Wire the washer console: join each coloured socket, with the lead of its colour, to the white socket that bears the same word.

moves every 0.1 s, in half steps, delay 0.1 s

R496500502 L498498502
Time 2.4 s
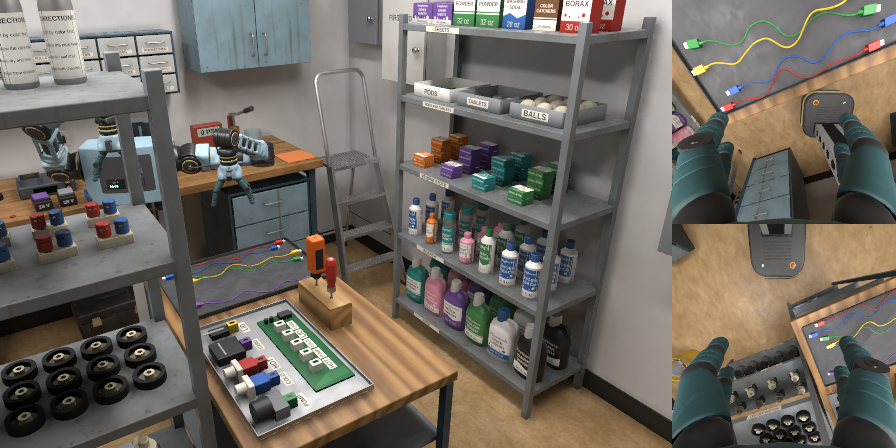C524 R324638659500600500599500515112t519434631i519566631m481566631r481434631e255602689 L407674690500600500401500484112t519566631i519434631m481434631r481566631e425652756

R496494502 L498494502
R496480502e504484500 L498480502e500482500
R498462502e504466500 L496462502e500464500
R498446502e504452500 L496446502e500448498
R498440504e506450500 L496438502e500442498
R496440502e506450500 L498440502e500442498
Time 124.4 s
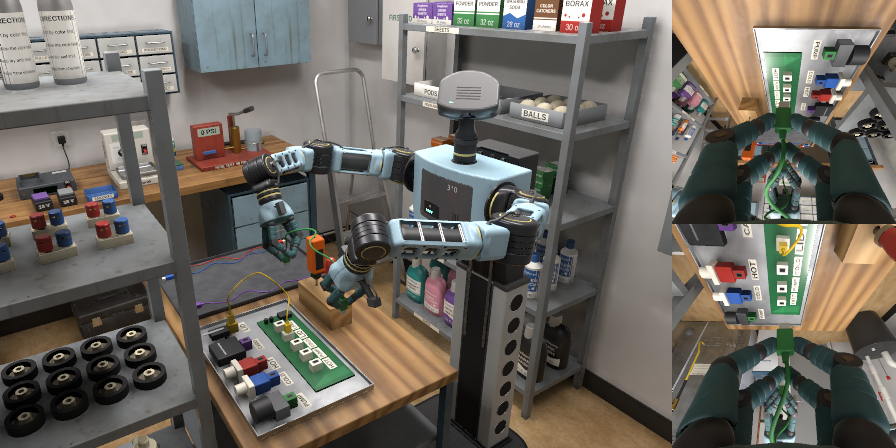C524 R469654545531584455583500556010t518488630i519514630m481504630r481496630e486621638 L501654495473584548415503448010t518512629i519486630m481495630r481504630e588621493

R502498502e520442490
Re522444486
Re526446482
Re528450478
Re532452472
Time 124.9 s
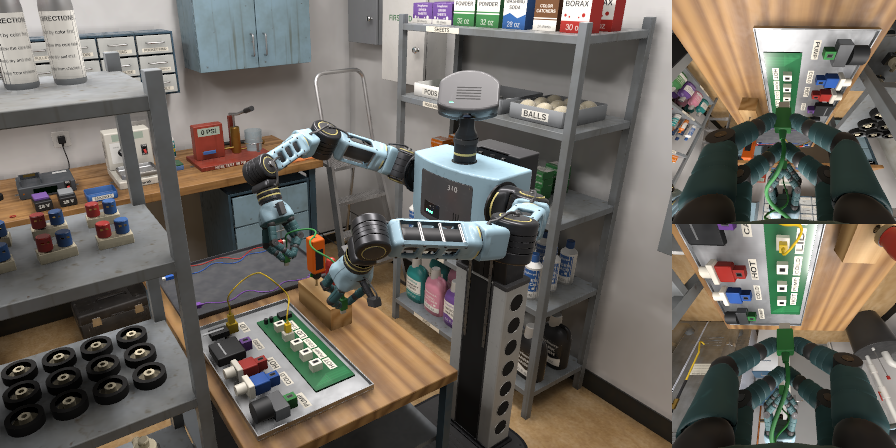C524 R470654545531584455583500556010t518488630i519514630m481504630r481496630e490607637 L501654495473584548415503448010t518512629i519486630m481495630r481504630e588621493

Re528462472
hold
hold
hold
hold
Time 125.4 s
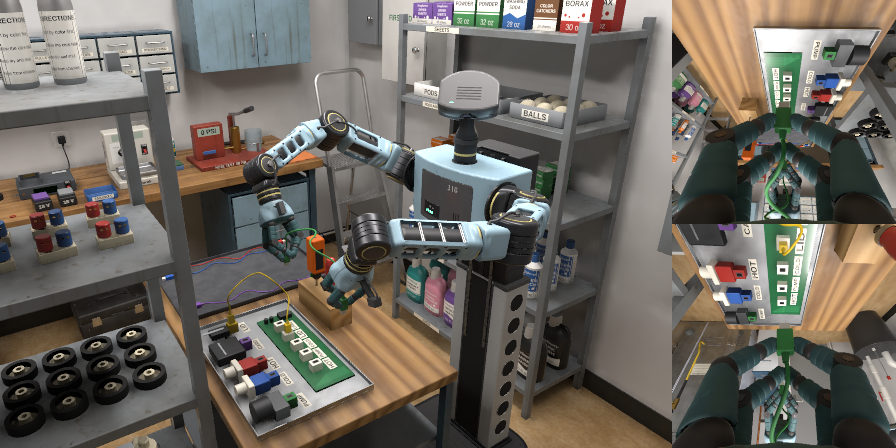C524 R470654545531584455583500556010t518488630i519514630m481504630r481496630e495600634 L502654495473584548415503448010t518512629i519486630m481495630r481504630e588621493

R506512498 L506504498
R510528488e490524490 L510512492
R518554474500500498500e480548486 L518524484
R524574462498500496500e476564478 L522534476
R528592454e482568468 L526542468
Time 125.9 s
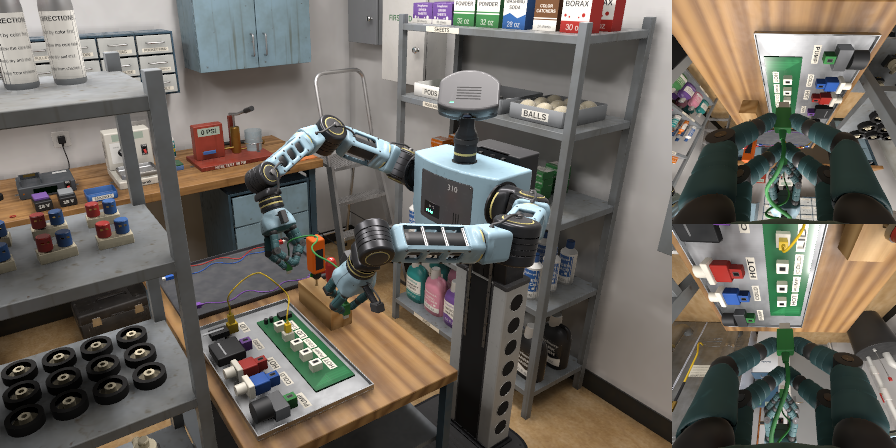C524 R471660542531584455582499557010t518488630i519514630m481504630r481496630e494603633 L503657493473584548415503448010t518512629i519486630m481495630r481504630e589622492

R530598450498502496500e490566458 L530546464
R530600452498502496500e498562454 L532546466
R528598458 L530542468
R522592470 L522532476498502500500
R516586480 L514522484
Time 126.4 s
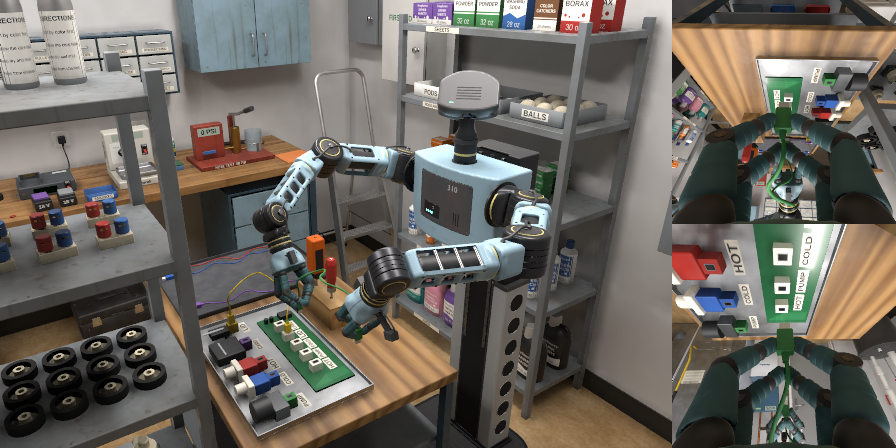C524 R477682531534582454583497556010t518488630i519514630m481504630r481496630e491617624 L510667484473584548415503448010t518512629i519486630m481495630r481504630e594626490

R510576490 L508510496
R508566496
R504552500
R504540502
R502524502
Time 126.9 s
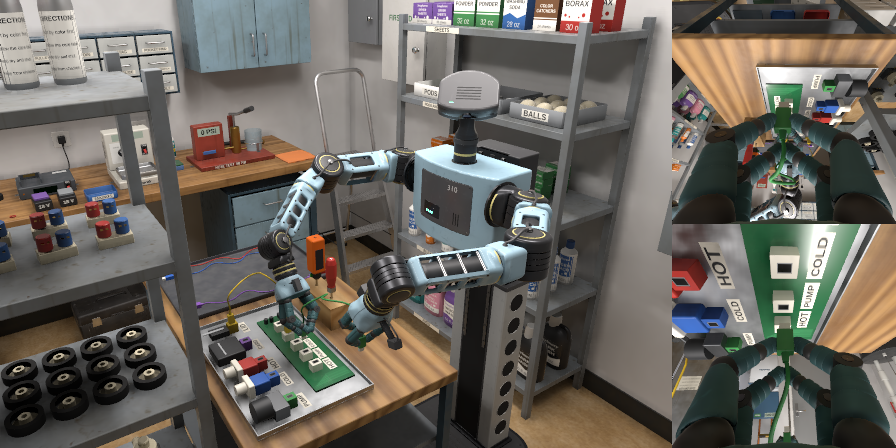C524 R479698528534582454583497556010t518488630i519514630m481504630r481496630e492627620 L511669483474584548414502448010t518512629i519486630m481495630r481504630e595627489

R502514502
R500506504
hold
hold
hold
Rt500529483i501454458
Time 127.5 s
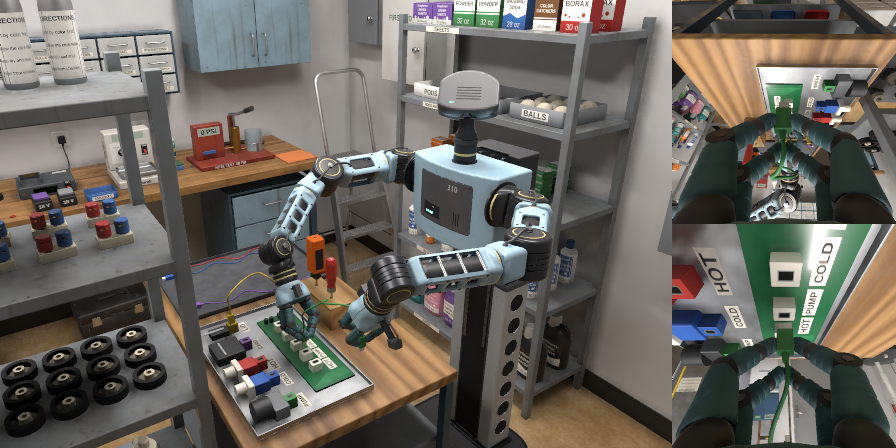C524 R479701528533582454583498556010t518488630i519514630m481504630r481496630e492629619 L511669483474584548414503448010t518512629i519486630m481495630r481504630e595627489

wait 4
R502498506
hold
hold
hold
R502508502
R504518500
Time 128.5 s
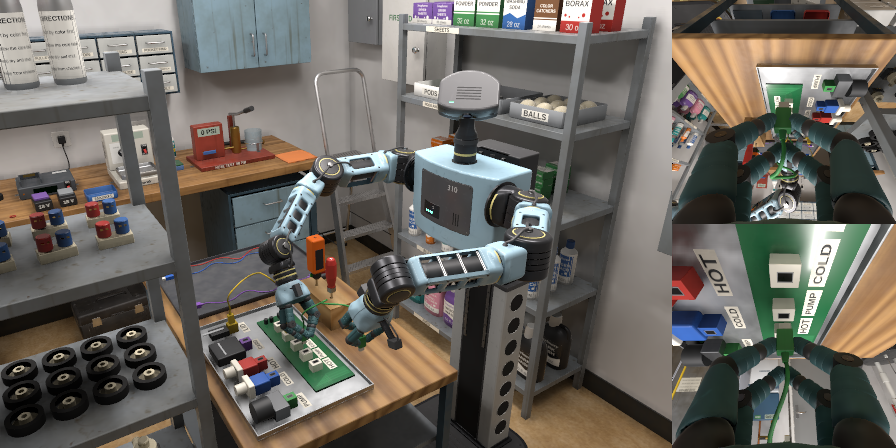C524 R479701528533582454583498556010t518488630i519514630m481504630r481496630e492629619 L511669483474584548414503448010t518512629i519486630m481495630r481504630e595627489

R506524498
R506522498498500500500
R506518498
R504514498
R502512500
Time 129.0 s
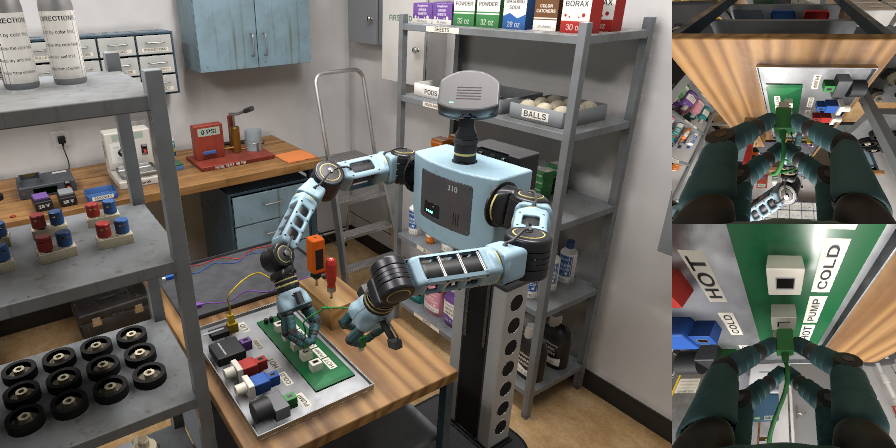C524 R480706527534582454583498556010t518488630i519514630m481504630r481496630e492632618 L511669483474584548414503448010t518512629i519486630m481495630r481504630e595627489

R502512504
hold
L500500502
hold
R502508504
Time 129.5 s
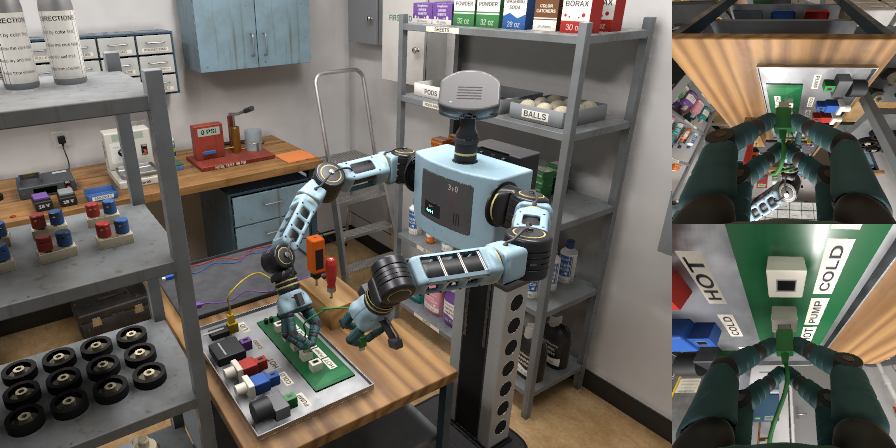C524 R480707527533582453583498556010t518488630i519514630m481504630r481496630e493634617 L511669483474584548414502448010t518512629i519486630m481495630r481504630e595627489

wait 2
R502502504
R500496504
R500488506
R498478508
R498472512
R498470512
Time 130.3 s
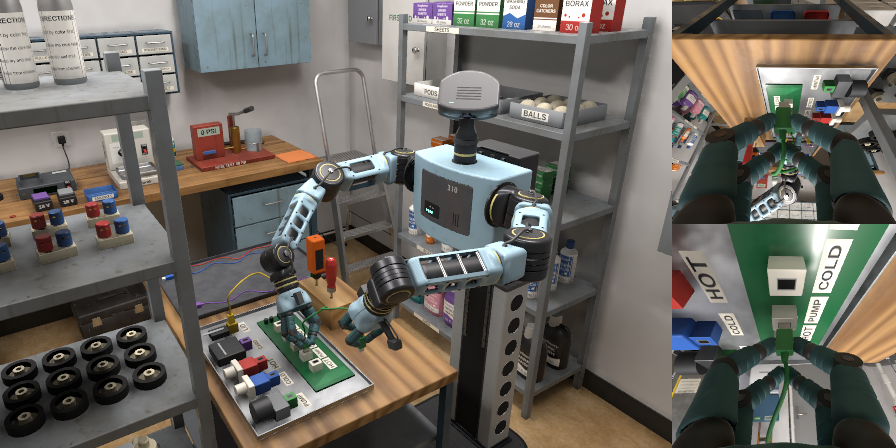C524 R480706527534582453583498556010t518488630i519514630m481504630r481496630e492632618 L511669482474584548414503448010t518512629i519486630m481495630r481504630e595627489

R500480510
R500488506
R500494504
hold
hold
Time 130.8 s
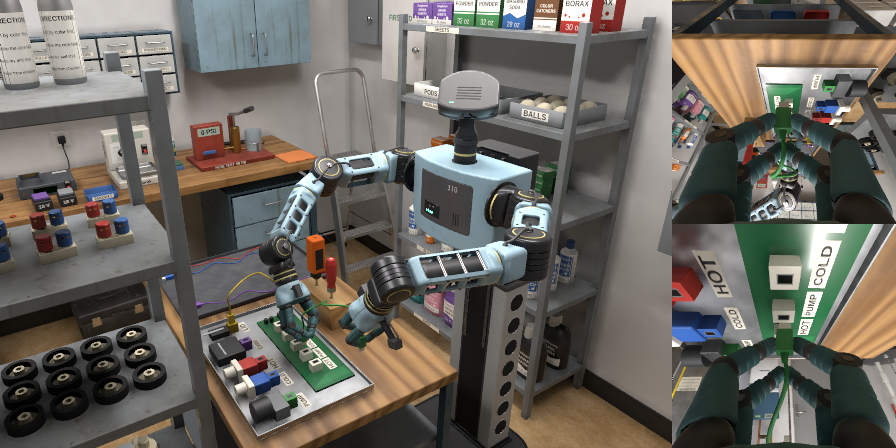C524 R479702528533582453583498556010t518488630i519514630m481504630r481496630e491630620 L511669483474584548414502448010t518512629i519486630m481495630r481504630e595627489

hold
hold
R502506504
R504516502
R504522500
R504520496
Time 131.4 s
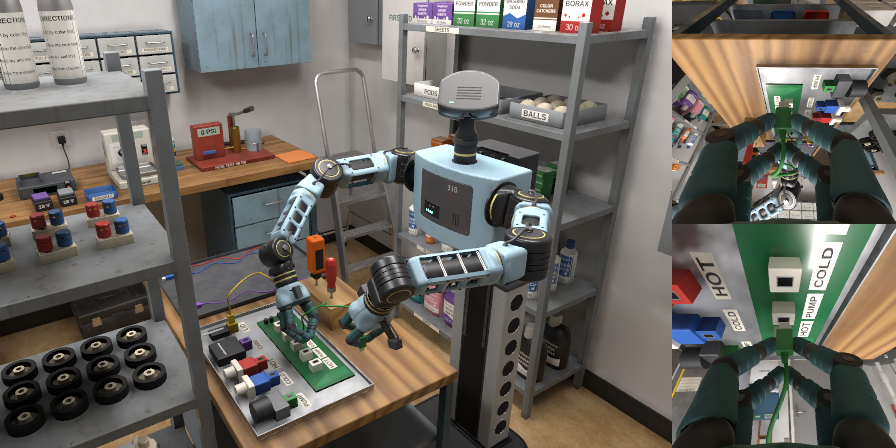C524 R479703528534582453583498556010t518488630i519514630m481504630r481496630e492630620 L511669483474584548414502448010t518512629i519486630m481495630r481504630e595627489

R506518496
R506514498
R504512500
R502512504
R500512504
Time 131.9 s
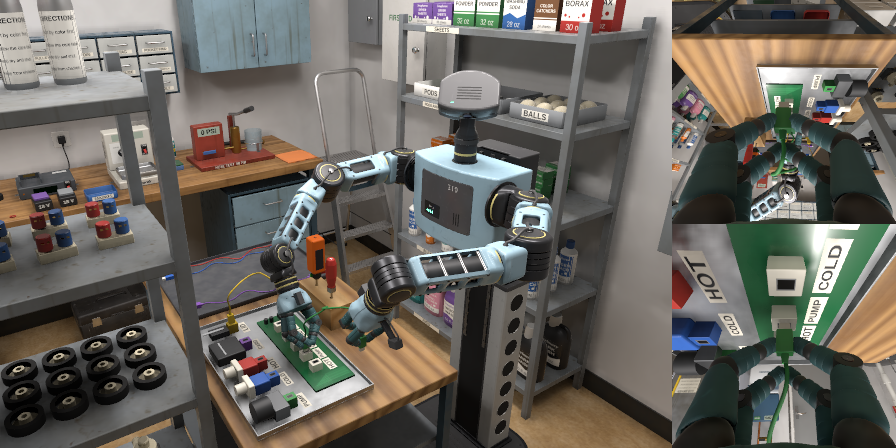C524 R480706527533582453583498556010t518488630i519514630m481504630r481496630e492633618 L511669483474584548414502448010t518512629i519486630m481495630r481504630e595627489

hold
R500512504
hold
hold
R500506504
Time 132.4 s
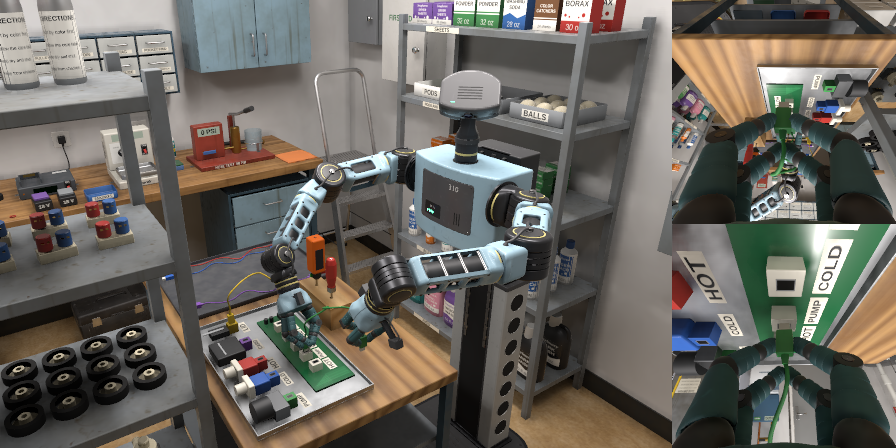C524 R480706527533582453583498556010t518488630i519514630m481504630r481496630e493634617 L511669483474584548414502448010t518512629i519486630m481495630r481504630e595627489

R498500506
R498492508
R498482508
R498474510
R498470510
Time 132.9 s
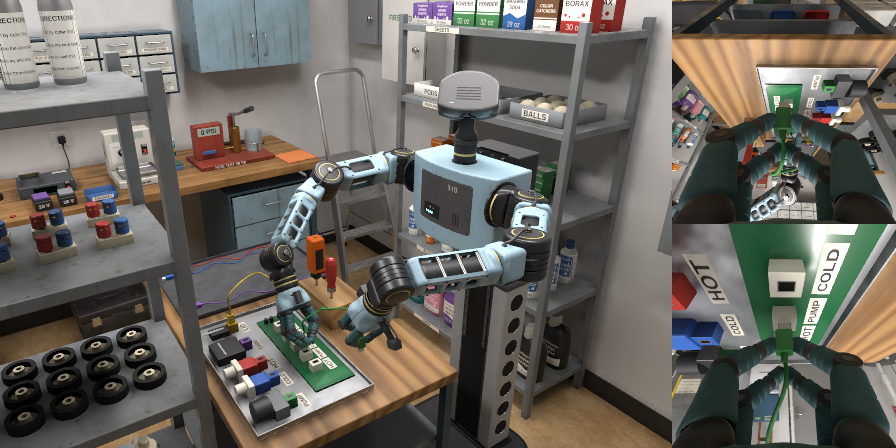C524 R479706528534582454583498556010t518488630i519514630m481504630r481496630e492632618 L510669482474584548414503448010t518512629i519486630m481495630r481504630e595627489

R500478510
R500486508
Re504494494
hold
hold
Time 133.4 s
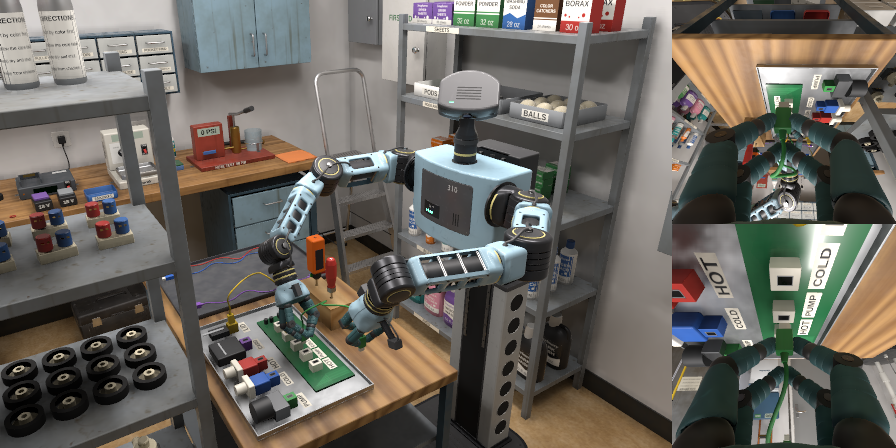C524 R479701529533582453583498556010t518488630i519514630m481504630r481496630e491629620 L511669483474584548414502448010t518512629i519486630m481495630r481504630e595627489

hold
hold
R504506498
R508516492
R510522490
R508522494
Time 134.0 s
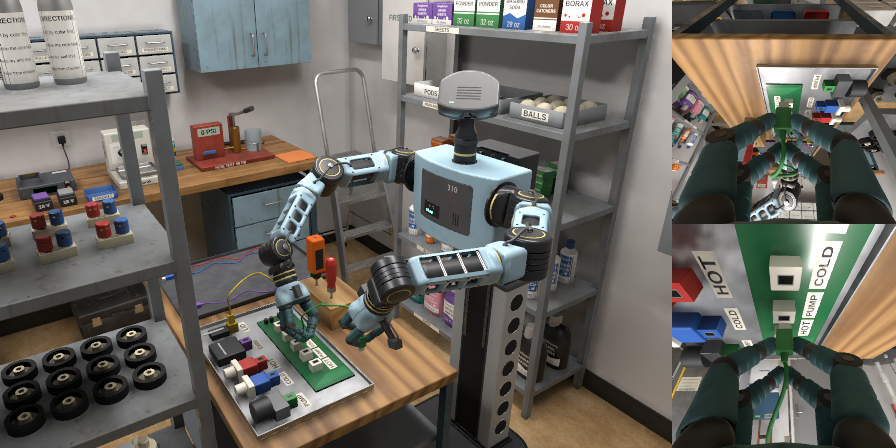C524 R479703528534582453583498556010t518488630i519514630m481504630r481496630e492630619 L511669483474584548414502448010t518512629i519486630m481495630r481504630e595627489

R506518496
R506514498
R504512500
R502512504
R500514504
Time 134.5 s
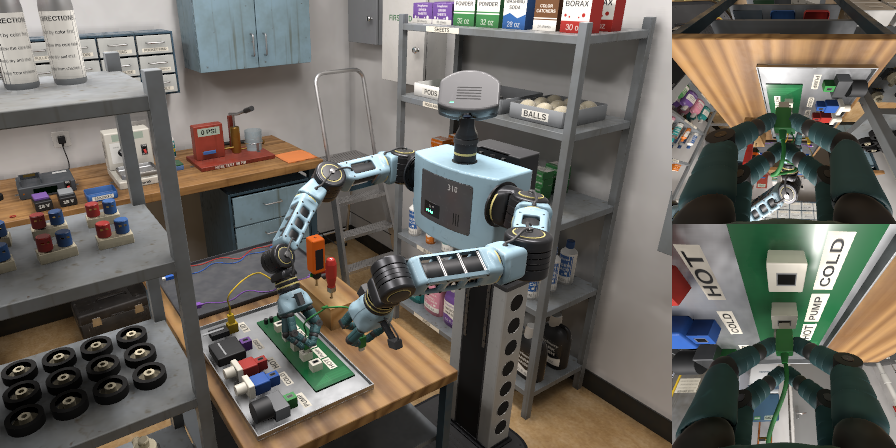C524 R480706526534582453583498556010t518488630i519514630m481504630r481496630e493633617 L511669483474584548414502448010t518512629i519486630m481495630r481504630e595627489

hold
hold
hold
R500506502
R500500504
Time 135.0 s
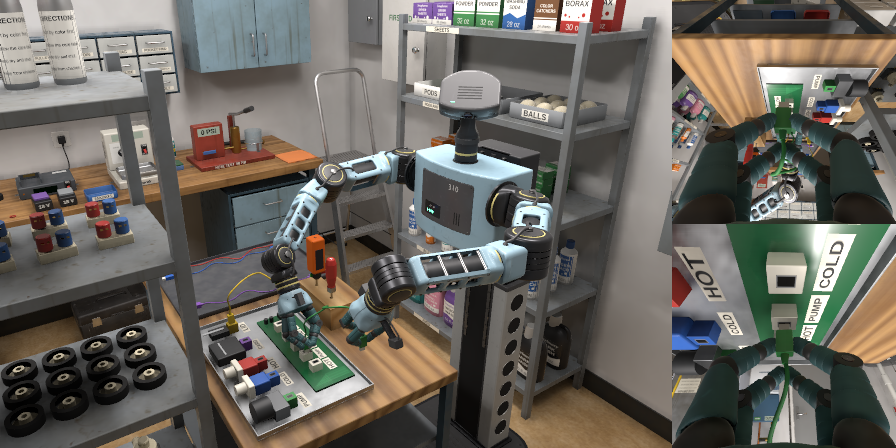C524 R480706527533582453583498556010t518488630i519514630m481504630r481496630e493633616 L511669483474584548414502448010t518512629i519486630m481495630r481504630e594627490

R500492506
R498482508
R498474510
R500470512
R500478510
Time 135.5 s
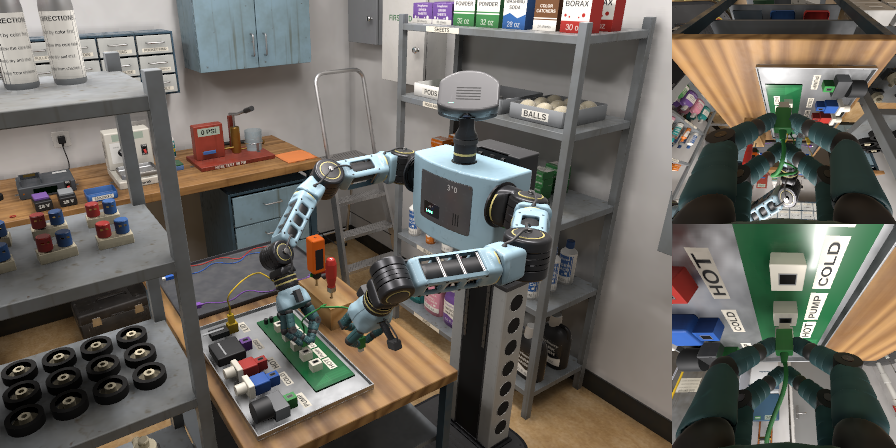C524 R480704527533582453583498556010t518488630i519514630m481504630r481496630e492631618 L510669482474584548414503448010t518512629i519486630m481495630r481504630e595627489

R498486506
R500494504
hold
hold
hold
